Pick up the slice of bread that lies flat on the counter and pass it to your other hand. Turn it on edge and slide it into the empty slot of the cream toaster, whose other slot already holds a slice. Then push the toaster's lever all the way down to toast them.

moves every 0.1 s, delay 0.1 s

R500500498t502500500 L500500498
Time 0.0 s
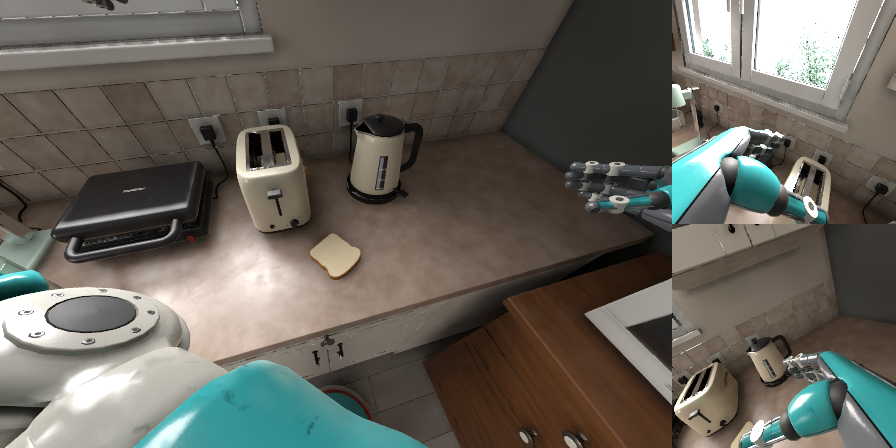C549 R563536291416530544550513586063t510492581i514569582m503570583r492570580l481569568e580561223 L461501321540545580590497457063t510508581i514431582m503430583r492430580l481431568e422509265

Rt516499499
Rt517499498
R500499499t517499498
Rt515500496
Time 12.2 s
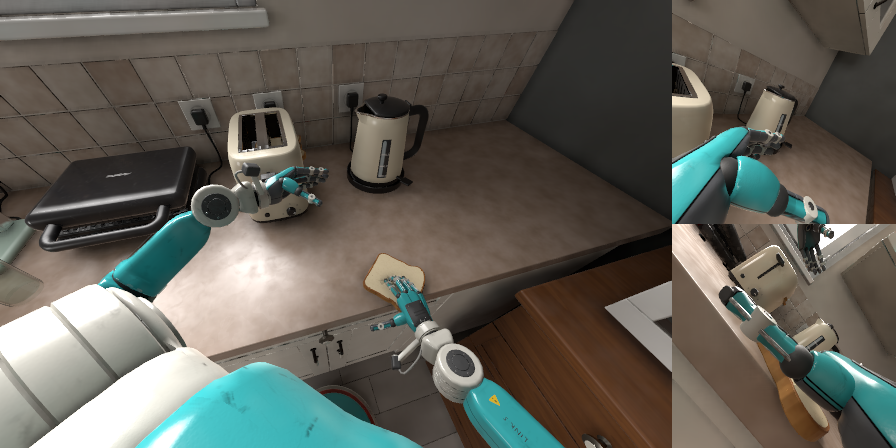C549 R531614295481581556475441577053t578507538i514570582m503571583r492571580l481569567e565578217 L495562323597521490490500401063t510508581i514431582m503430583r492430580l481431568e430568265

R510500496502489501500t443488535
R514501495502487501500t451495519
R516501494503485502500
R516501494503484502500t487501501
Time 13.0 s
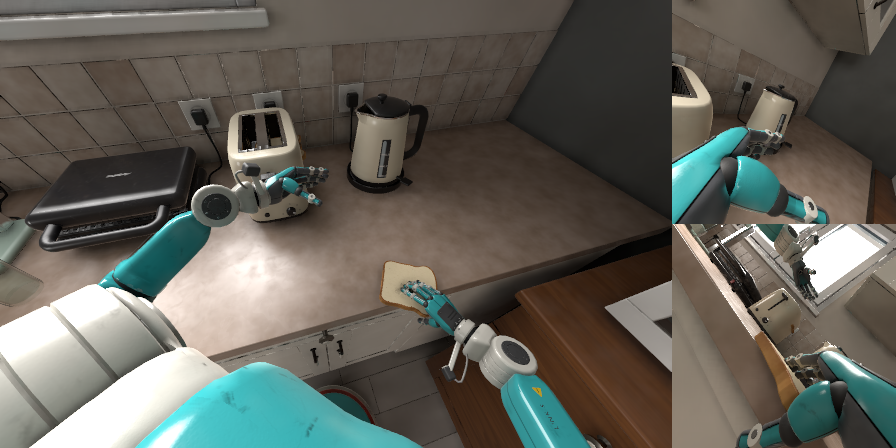C549 R542615292457575550452434558063t511492581i514570582m503570582r492570580l482568568e562580217 L495562323597521490490500401063t510508581i514431582m503430583r492430580l481431568e430568265

R505499497501494501500
hold
hold
hold
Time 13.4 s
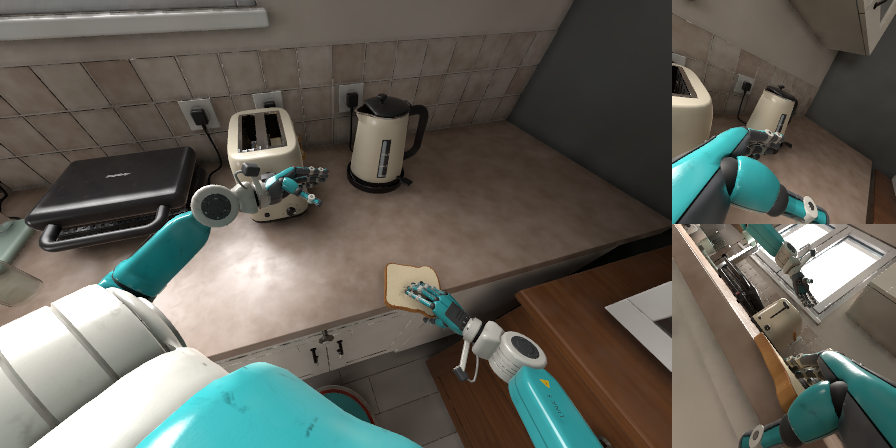C549 R543615291453574548448433553063t510493581i514570582m503570582r492570580l482568568e563579221 L495562323597521490490500401063t510508581i514431582m503430583r492430580l481431568e430568265

hold
R500500499
R500501499
hold
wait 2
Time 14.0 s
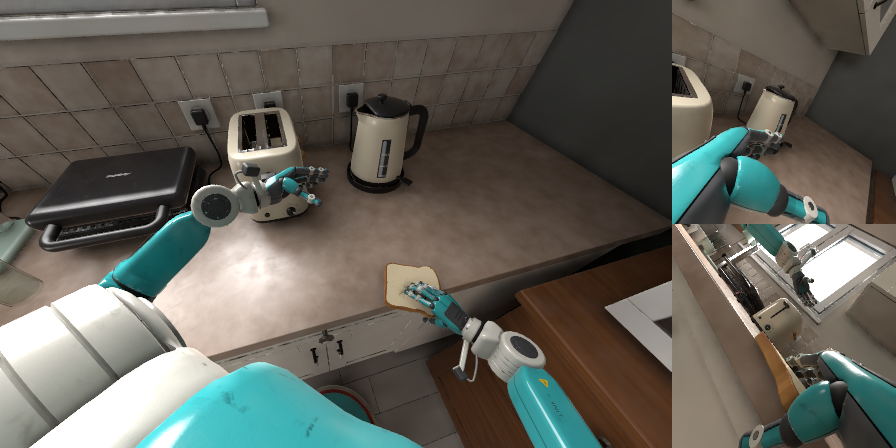C549 R543615291453574548448433553063t510493581i514570582m503570582r492570580l482568568e562579221 L495562323597521490490500401063t510508581i514431582m503430583r492430580l481431568e430568265

R499496499501504501500t500516501i500488501m500487500r500488500l500491504
R498493499503508502500l500490504
R498493499505513502500t500514500i500488500m500488500r500489500l500489503
R498493499506516503500t500511500i500490500m500488500r500488500l500489500
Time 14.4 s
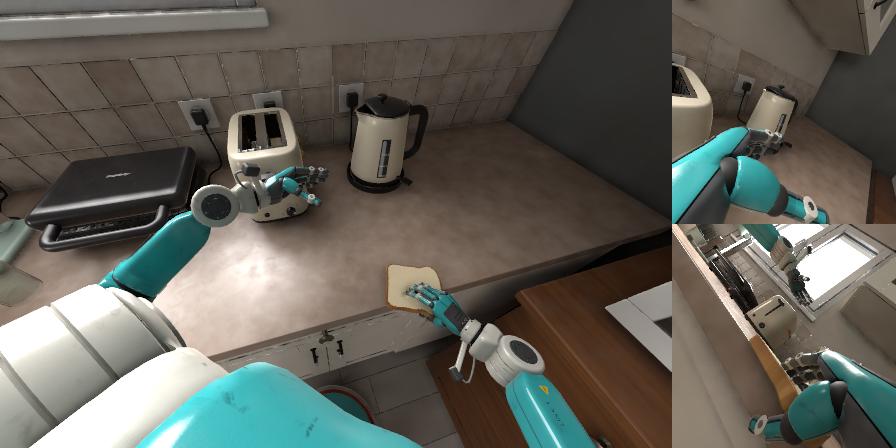C549 R543614292456572553454431555044t510506582i514560583m503560583r492560580l482558572e562579218 L495562323597521490490500401063t510508581i514431582m503430583r492430580l481431568e430568265

R498494498507517504500t500512500i500489500m500488500r500488500l500491499
R498495498507518504500t500512500i500488500m500488500r500488500
R498497499506518503500t500505500i500488500m500489500r500489500l500492499
R498498499506518503500t500504500i500494500m500495500r500495500l500495500
